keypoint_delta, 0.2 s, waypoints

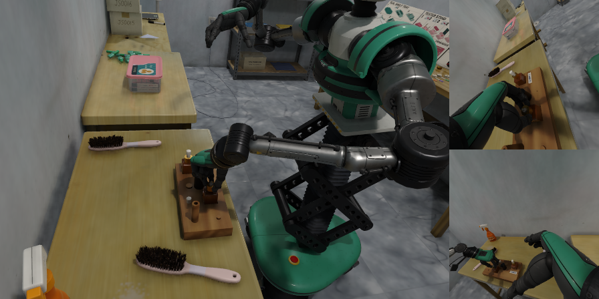R 42 255 941, 10 62 -78, -98 -7 -17, 96, tips 15 -12 123, 21 106 124, 4 106 125, -13 107 122, -28 104 102. L 18 531 610, -1 100 -1, 52 -1 -85, 15, tips 16 -32 124, 24 -62 125, 6 -62 125, -10 -41 57, -21 -41 52. Camera 614, 6 56 82, 100 -10 0

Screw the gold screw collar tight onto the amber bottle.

R499501500501499500501499500 L499501499485500513518500493t499491497i499505499m500504498r500500500l500499499
